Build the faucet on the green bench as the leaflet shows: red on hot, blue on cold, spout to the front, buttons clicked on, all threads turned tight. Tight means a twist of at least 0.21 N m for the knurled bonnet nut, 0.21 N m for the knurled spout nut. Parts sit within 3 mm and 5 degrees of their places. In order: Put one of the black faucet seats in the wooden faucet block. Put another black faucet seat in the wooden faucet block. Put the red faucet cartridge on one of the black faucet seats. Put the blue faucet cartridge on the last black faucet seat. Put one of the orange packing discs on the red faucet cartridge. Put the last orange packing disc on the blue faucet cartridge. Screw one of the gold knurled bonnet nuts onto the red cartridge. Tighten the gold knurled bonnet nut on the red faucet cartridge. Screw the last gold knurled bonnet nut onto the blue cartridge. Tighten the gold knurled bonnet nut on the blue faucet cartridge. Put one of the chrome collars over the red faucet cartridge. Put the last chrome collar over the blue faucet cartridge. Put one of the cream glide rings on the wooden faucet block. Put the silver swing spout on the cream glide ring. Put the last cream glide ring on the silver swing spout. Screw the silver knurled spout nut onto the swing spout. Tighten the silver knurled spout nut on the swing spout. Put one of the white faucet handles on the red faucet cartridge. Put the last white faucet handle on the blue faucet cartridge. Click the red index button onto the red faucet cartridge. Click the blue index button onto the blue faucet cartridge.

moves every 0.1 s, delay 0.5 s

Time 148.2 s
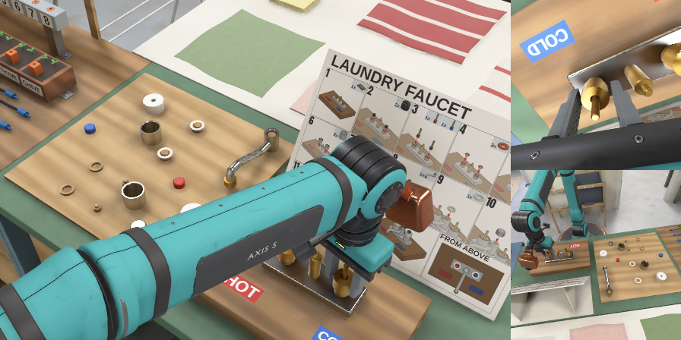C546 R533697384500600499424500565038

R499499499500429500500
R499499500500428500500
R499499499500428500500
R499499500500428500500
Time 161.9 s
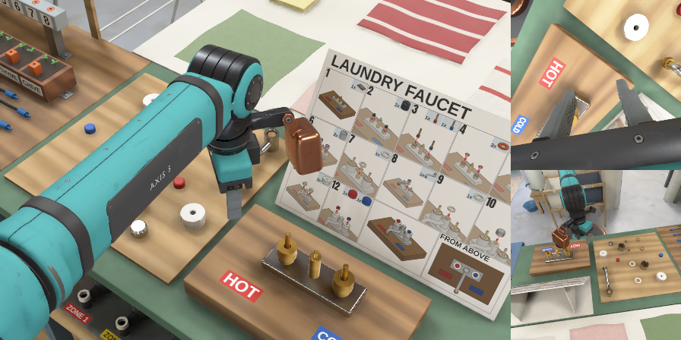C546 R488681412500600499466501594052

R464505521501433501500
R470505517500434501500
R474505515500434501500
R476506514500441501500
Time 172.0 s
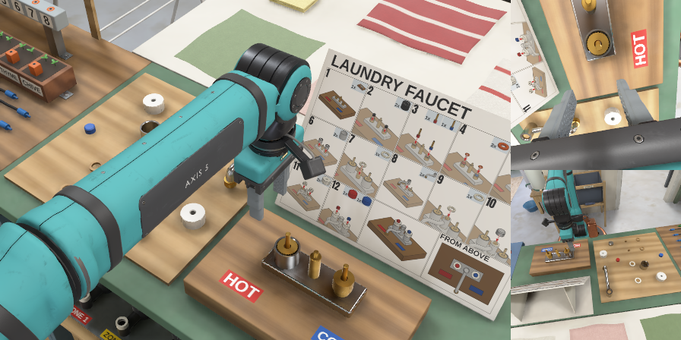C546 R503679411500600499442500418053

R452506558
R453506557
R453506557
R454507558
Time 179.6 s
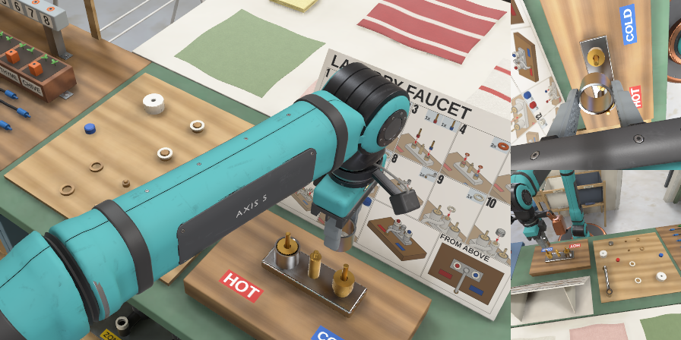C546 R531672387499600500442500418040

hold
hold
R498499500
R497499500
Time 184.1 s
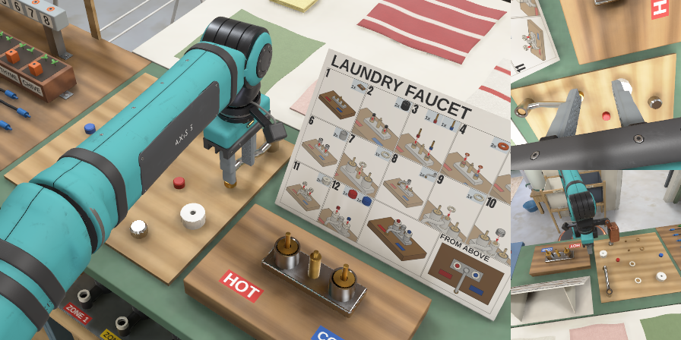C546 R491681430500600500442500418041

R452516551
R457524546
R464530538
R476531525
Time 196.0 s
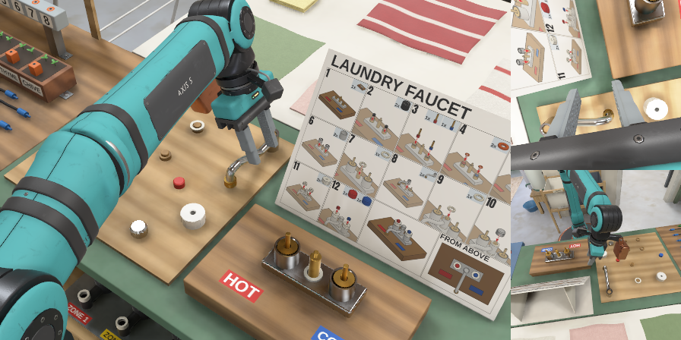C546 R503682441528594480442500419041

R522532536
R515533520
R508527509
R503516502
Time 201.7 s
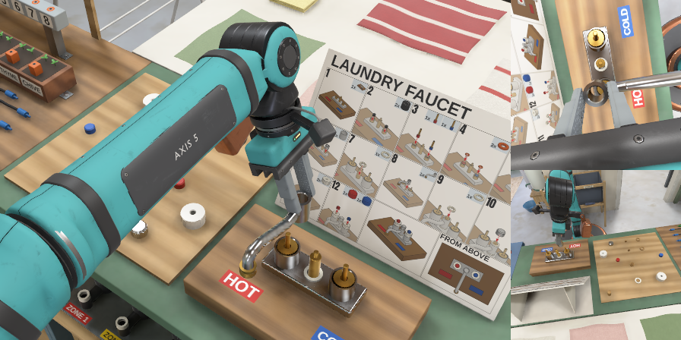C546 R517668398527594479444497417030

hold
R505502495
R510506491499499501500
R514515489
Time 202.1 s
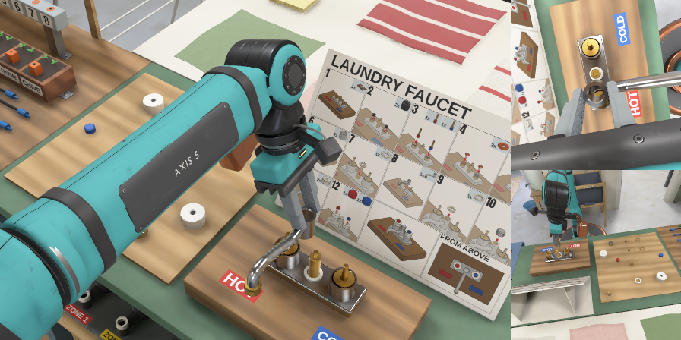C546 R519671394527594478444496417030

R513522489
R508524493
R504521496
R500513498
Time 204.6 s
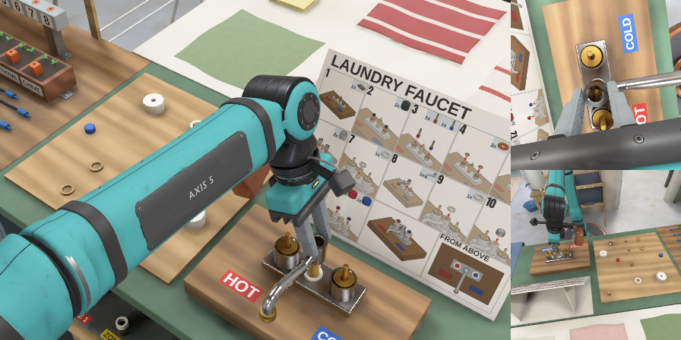C546 R523682391526594478445496417030

R498499499
hold
hold
R499499499
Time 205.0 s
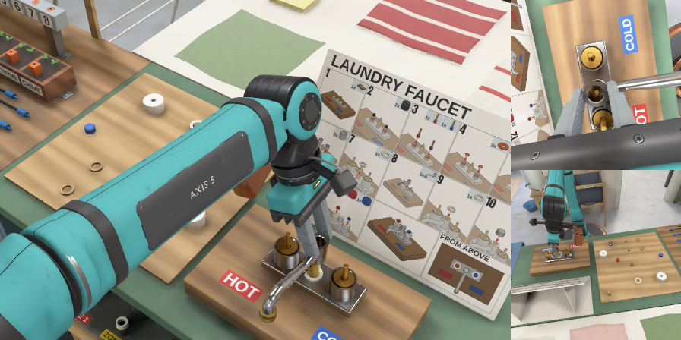C546 R524682391526594477445495417030

hold
hold
R499507499
R499516499
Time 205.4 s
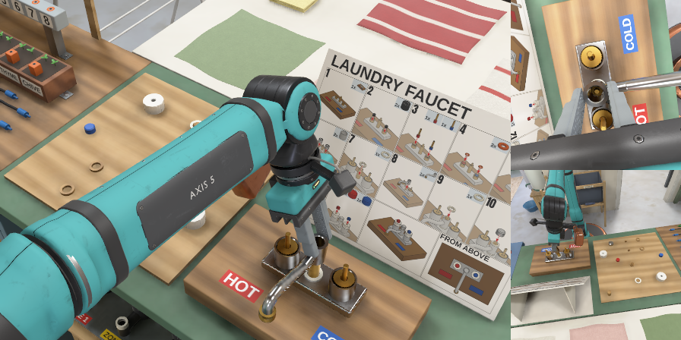C546 R524683391526594477445495417030

R499524499
R499525499
R499520499
R499513499
hold
R499502499500500500510
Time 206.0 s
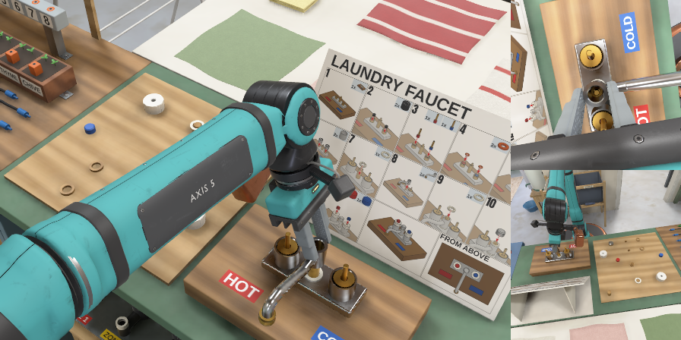C546 R524686391526594477445495417030

R499500499500500500508
hold
hold
R500499499
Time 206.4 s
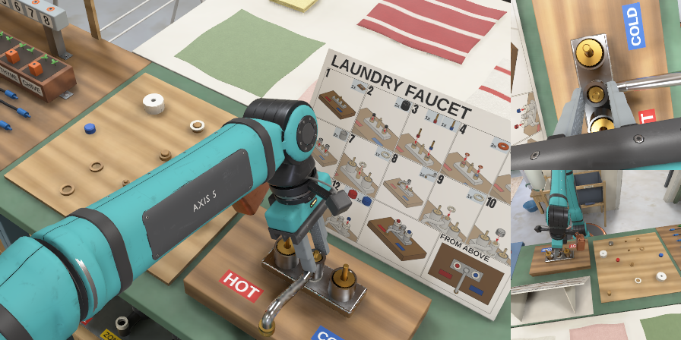C546 R524692391527594477445496417030

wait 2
R499489499
R498478501
R494464509
R489457520501500500503
R480463536501500502500
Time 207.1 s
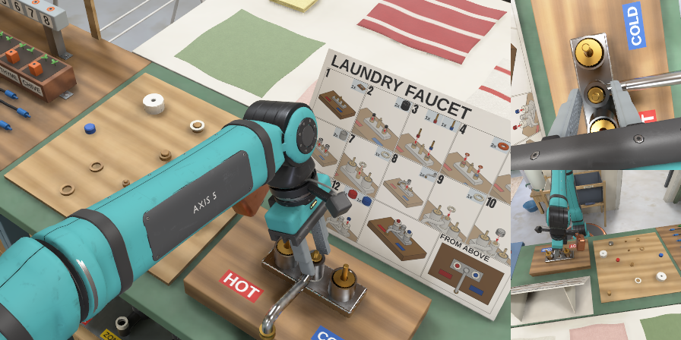C546 R524693391527594477445495417038

R472475550502500503500
R466490560503501505500
R464499565504501505500
R463504565505501505500
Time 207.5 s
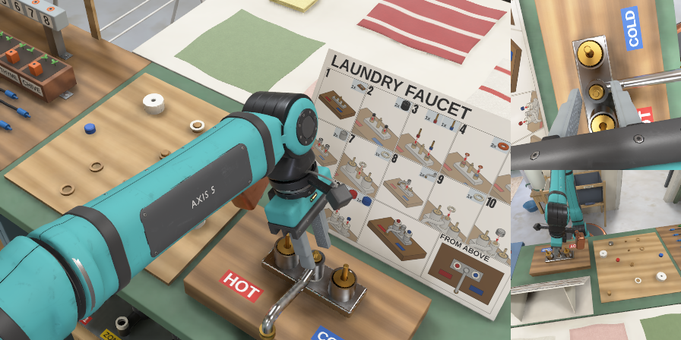C546 R523688392527594477445496417038

R463506566505501505500
R462507565505501505500
R463506566504501505500
R462507566504501505500
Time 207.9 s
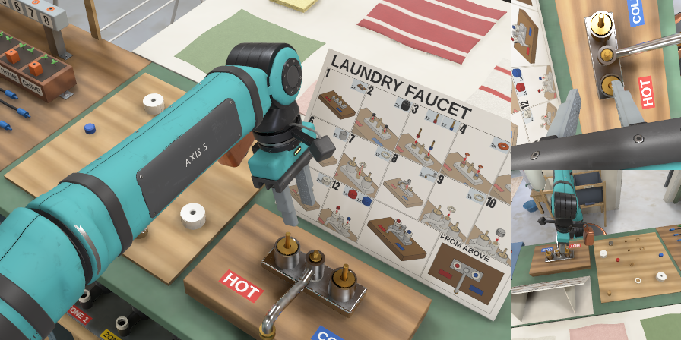C546 R516678406524595479445496417041

R463507566505501505500
R463507566505501505500
R463506566505501505500
R463507566505501505500
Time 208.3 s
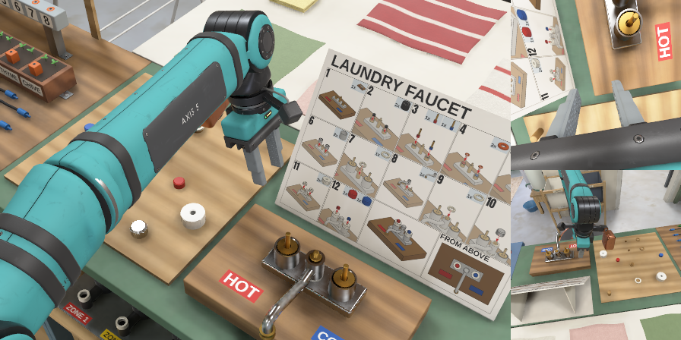C546 R504680427519597483444497417041

R463508566505501506500
R464512565505501505500
R465516563505501505500
R468525557505500505500
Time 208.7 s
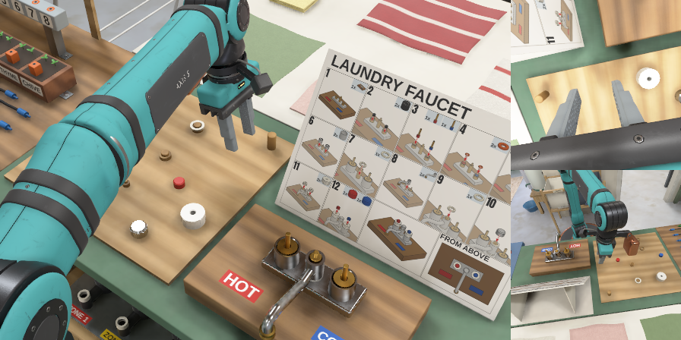C546 R492682449514598488443498418041

R473531547505500505500
R481532532505500505500
R489527518505500505500
R496517507
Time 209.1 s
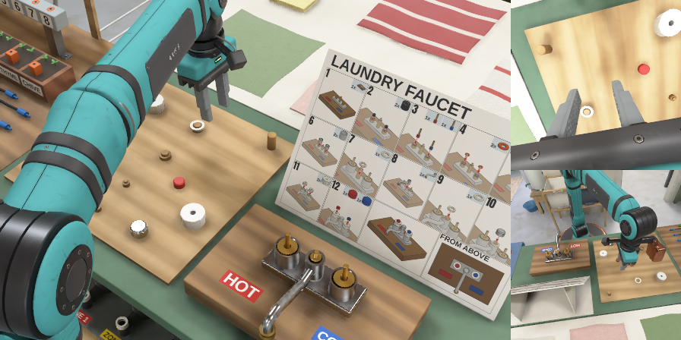C546 R480684470508599492442498418041

hold
R500502500501500501500
hold
hold
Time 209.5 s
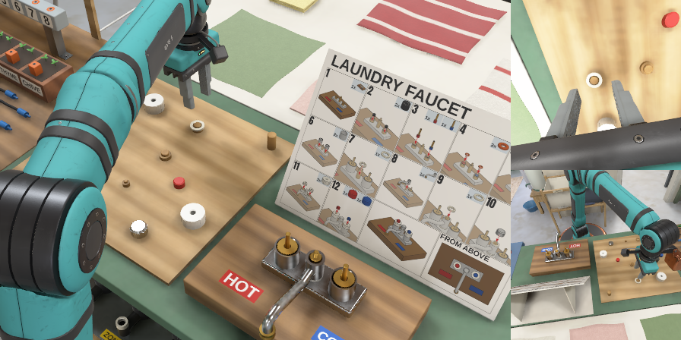C546 R471693487503600497442499418041

hold
R500507499
R500515499
R500526499
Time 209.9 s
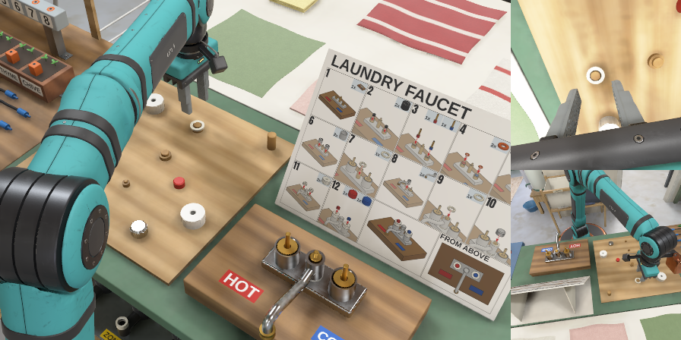C546 R470698489500600500442500418041

R500532499
R500530499
R500524499
R501515499
R501508498
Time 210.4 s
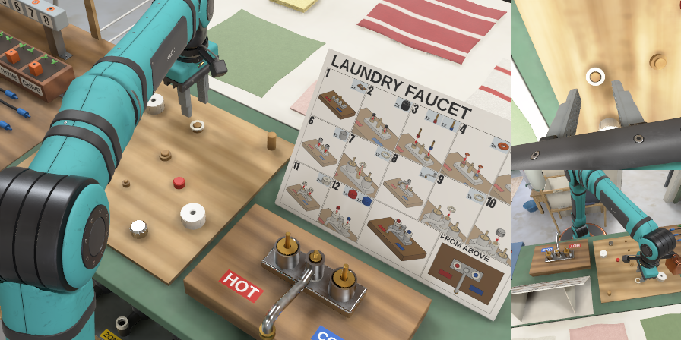C546 R470701489500600500442500418041

hold
R500500499
R500499499
R500499499500500500477
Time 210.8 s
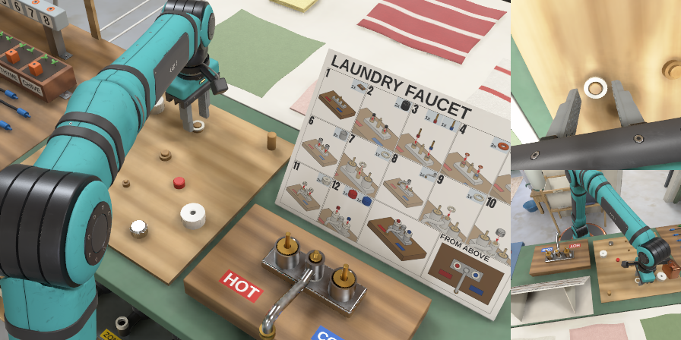C546 R470711489500600500442500418041

hold
hold
hold
hold
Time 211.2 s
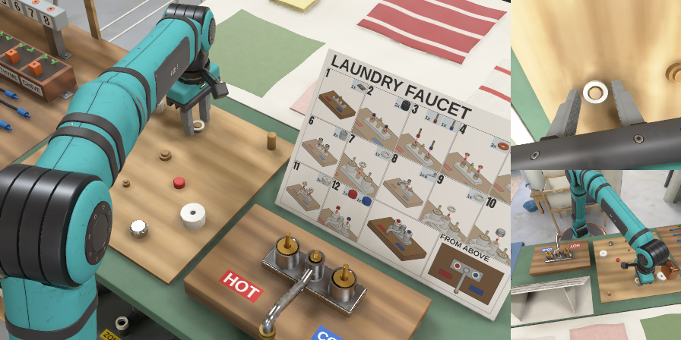C546 R470712489500600500442500418041

hold
R501489499
R501477499
R501460498
R502447495
R507440487
R513439476
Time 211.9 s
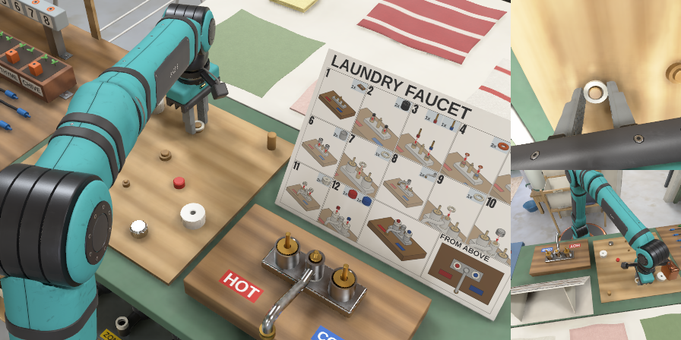C546 R470712489500600500442500418029

R520447462
R526457451
R530470443
R533480439
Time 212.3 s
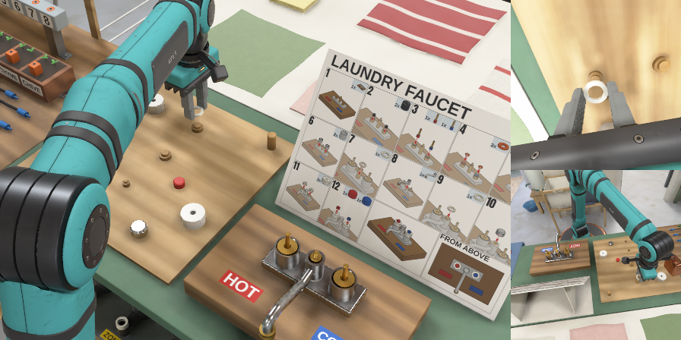C546 R470700489500600500442500418029

R534487437
R534490436
R534492436
R534493436
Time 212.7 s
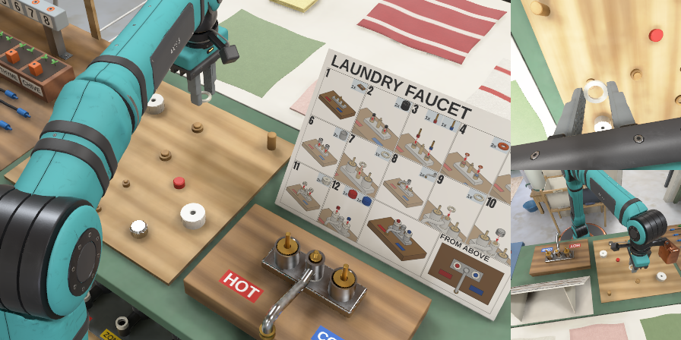C546 R476684477500600500442500418029

R534493436
R535493436
R535493435
R535493436
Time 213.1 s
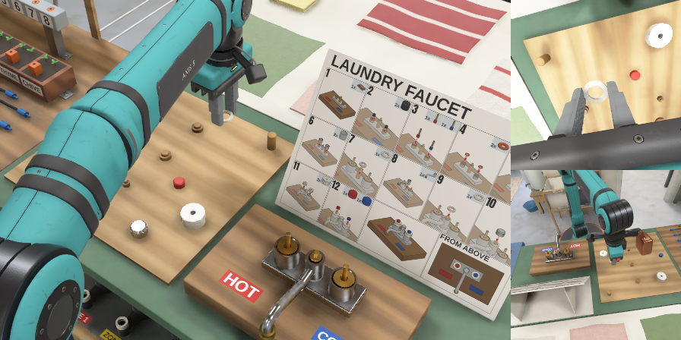C546 R487679457500600500442500418029

R534493436
R534493436
R534494436
R534496436
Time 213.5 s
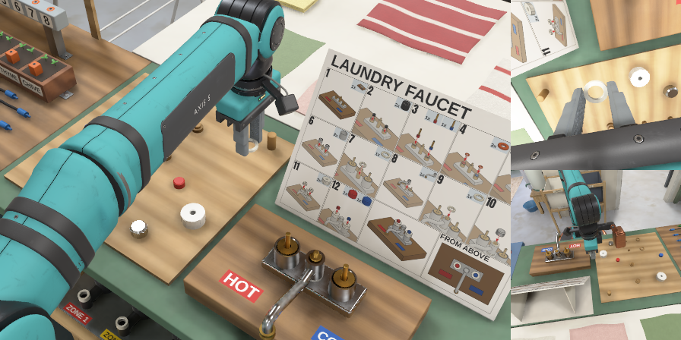C546 R499677436500600500442500418029

R532499439
R529503445
R522508458
R514512473
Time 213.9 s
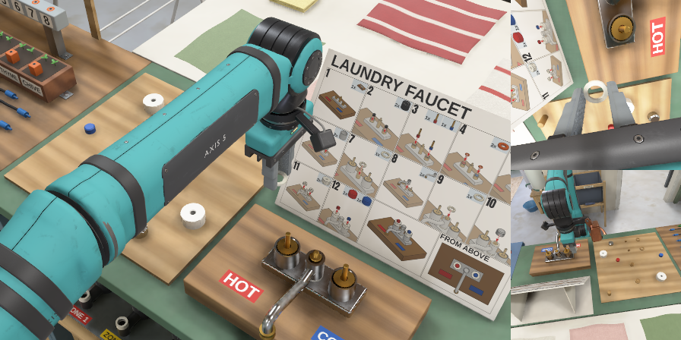C546 R510675416500600500442500418029

R507510486
hold
hold
hold
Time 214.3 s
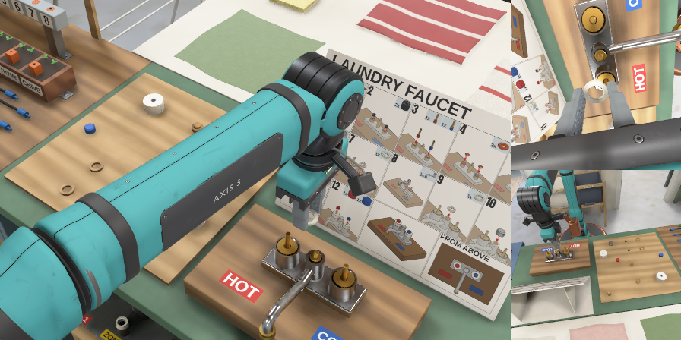C546 R520676396500600500442500418029

hold
hold
hold
hold
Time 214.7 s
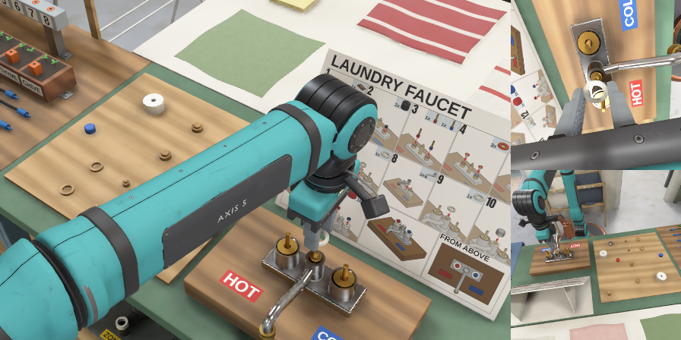C546 R523679392500600500442500418029

hold
R498505500
R498512499
R498520499
R499524499
R499522499
R499518499
R499511499
R499506499
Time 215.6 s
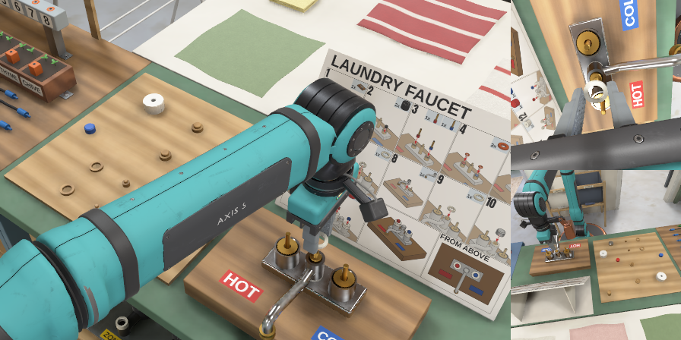C546 R523681392500600500442500418029

R499503500
R500502500
hold
R500501499
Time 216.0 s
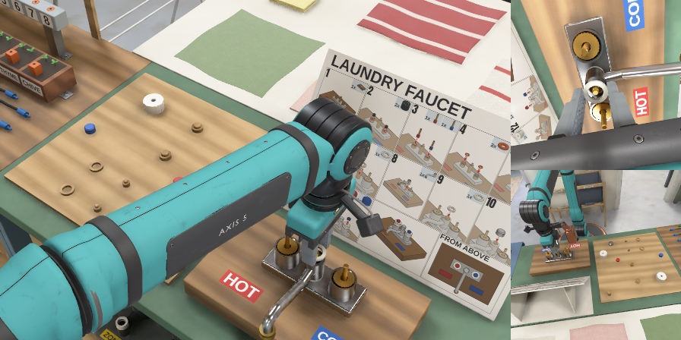C546 R523688391500600500442500418029

R499500499
hold
hold
hold
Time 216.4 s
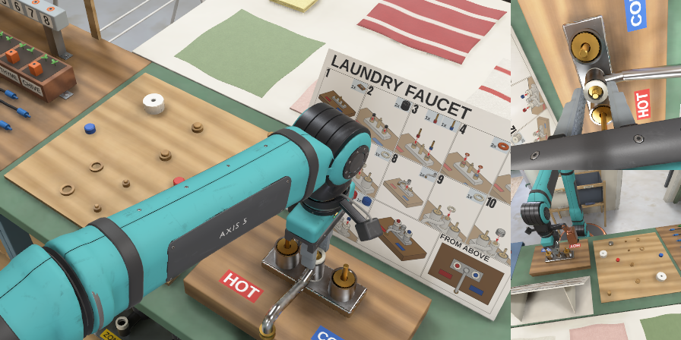C546 R523690392500600500442500418029

R499499499500500500510
R499499499500500500509
hold
hold
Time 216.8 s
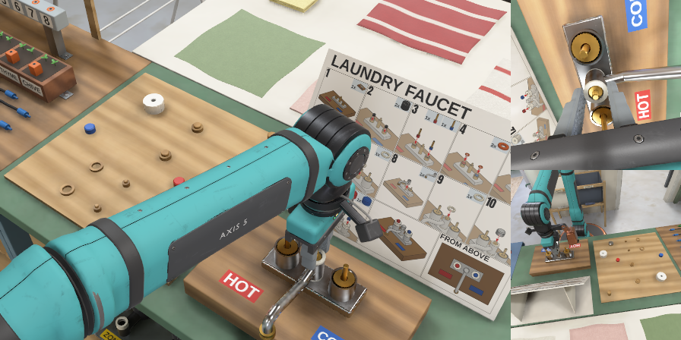C546 R523690391500600500442500418029

hold
hold
R499490500
R497480501
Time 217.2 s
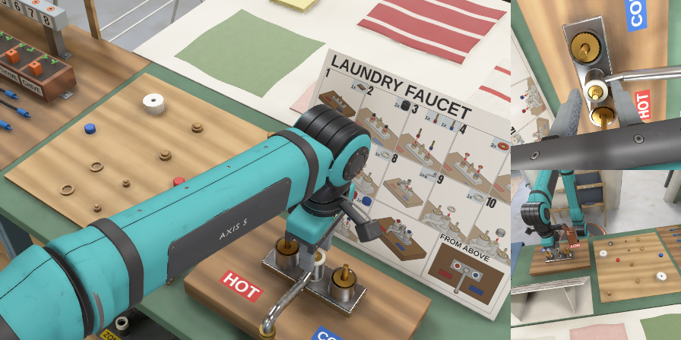C546 R523690391500600500442500418038

R486469505
R473466510500499500503
R459473516500494500500
R449484520500488500500
R442495523500485500500
R437502524501484501500
R434505525501485501500
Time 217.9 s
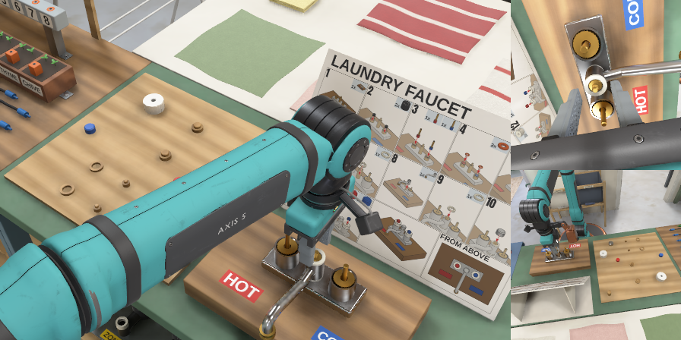C546 R522686392500600500442500418038

R433507526501485501500
R432507526500486501500
R432508526500486501500
R433509527500485501500
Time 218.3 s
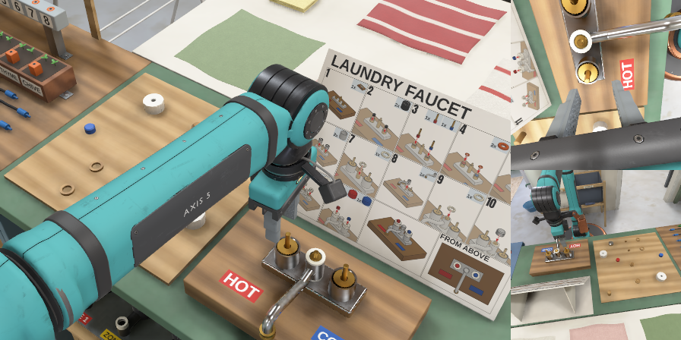C546 R507679398501600499451500413041

R434511526501483501500
R438514524501483501500
R443517522501485501500
R450524519500490501500
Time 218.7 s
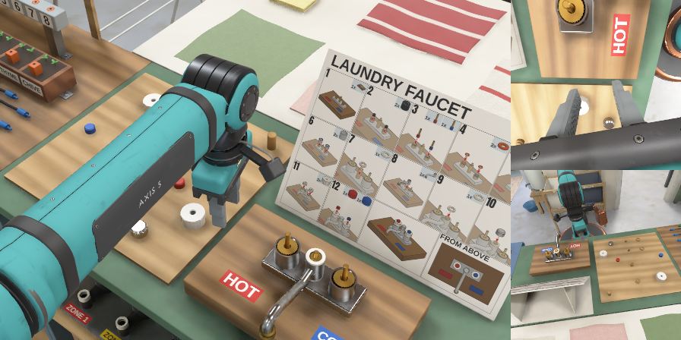C546 R486681407501600500466500406041

R458530516500494501500
R471531511
R483527506
R492517502
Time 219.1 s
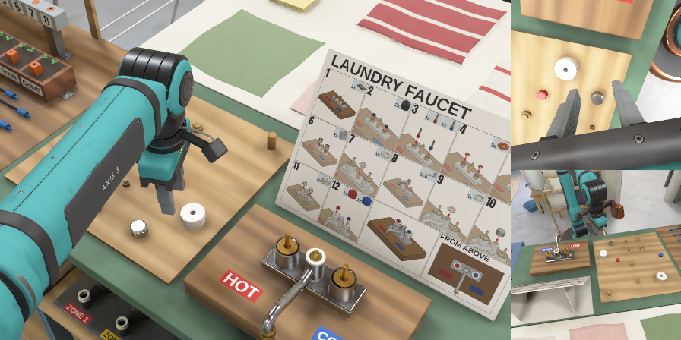C546 R465685415501600500483500401041

R497509500
hold
hold
hold
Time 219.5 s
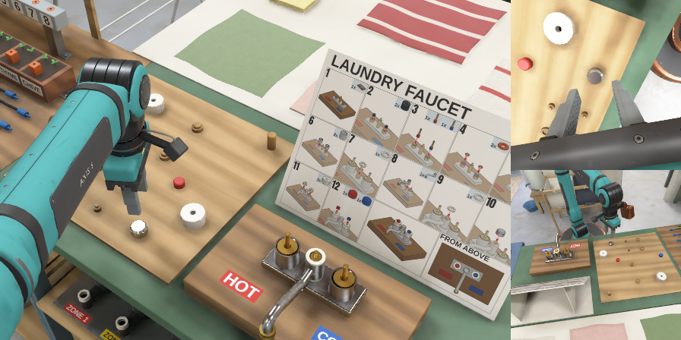C546 R450693421501600499492500400041

R500507499
R501516499
R501528499
R501535500
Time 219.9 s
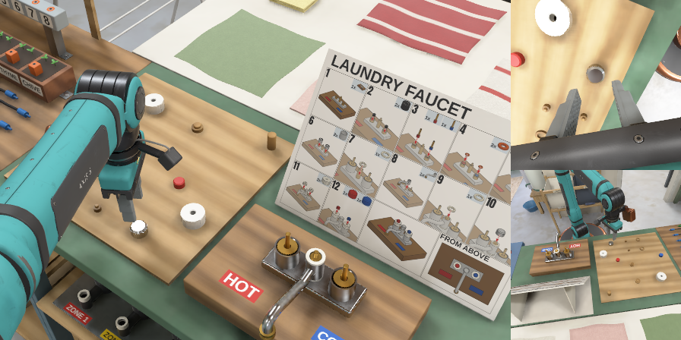C546 R448698422500600500493500400041

R500534499
R500527499
R500517499
R500510499
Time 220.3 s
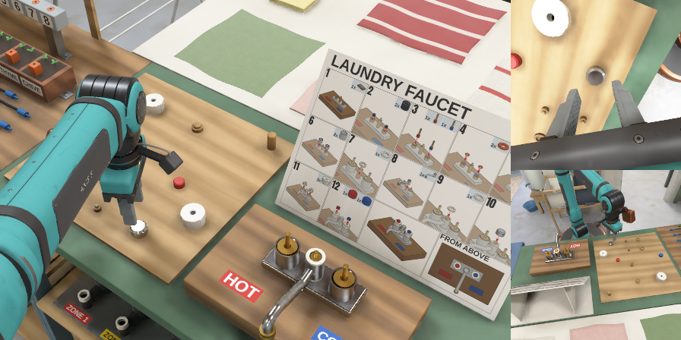C546 R448701422500600500493500400041

hold
hold
hold
R500499499500500500477
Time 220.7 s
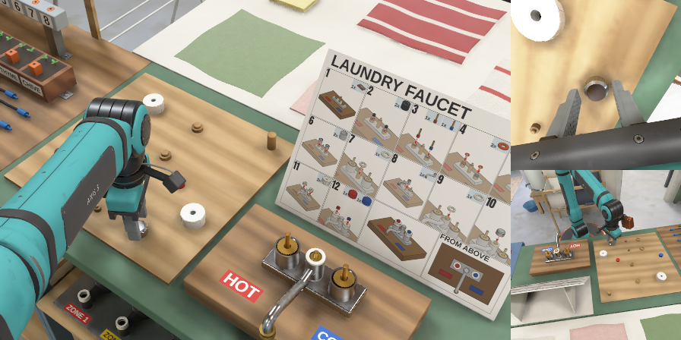C546 R449712422500600500493500400041

hold
hold
hold
hold
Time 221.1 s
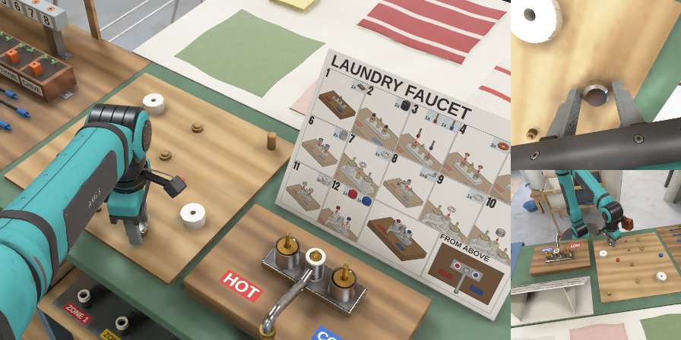C546 R449714422500600500493500400041

hold
R500490499
R500478499
R500461499
R502448498
R509439495
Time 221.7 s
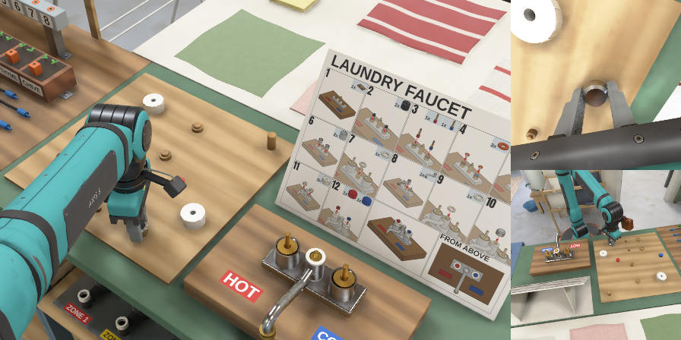C546 R449714422500600500493500400029

R519437491
R531442486500497500500
R542451482500493500500
R552462477500488499500
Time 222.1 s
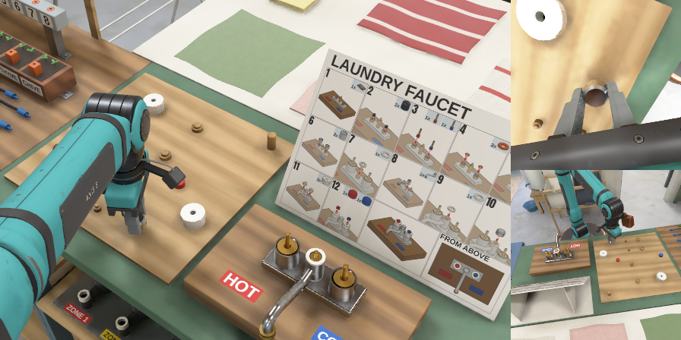C546 R449706422500600500493500400029

R558471475500485499500
R563480473500484499500
R564485472499485499500
R566488472499486499500
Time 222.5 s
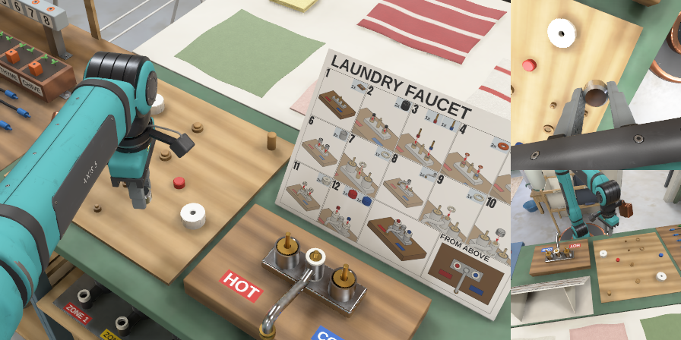C546 R455687419499600500494500400029

R566489472499486499500
R566489472500486499500
R566490472500486499500
R563491473500484499500
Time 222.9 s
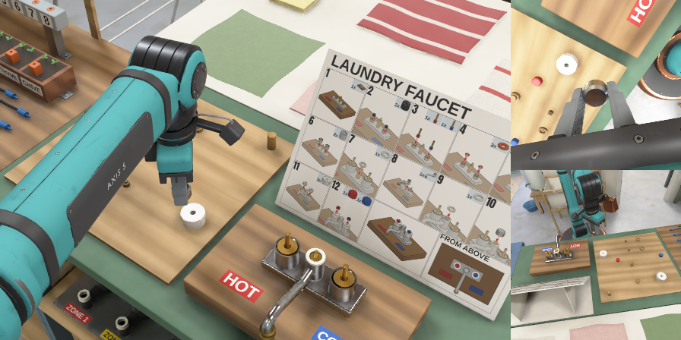C546 R474678412499600501510501401029

R560493474499483498500
R555497476499486498500
R549502479499491499500
R537507484
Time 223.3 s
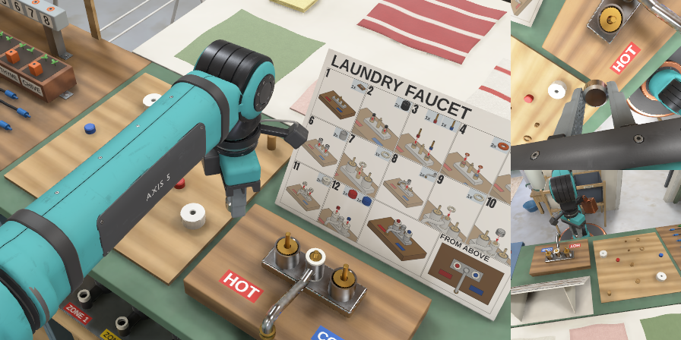C546 R495674403499600501526501403029

R525511489
R513509494
hold
hold
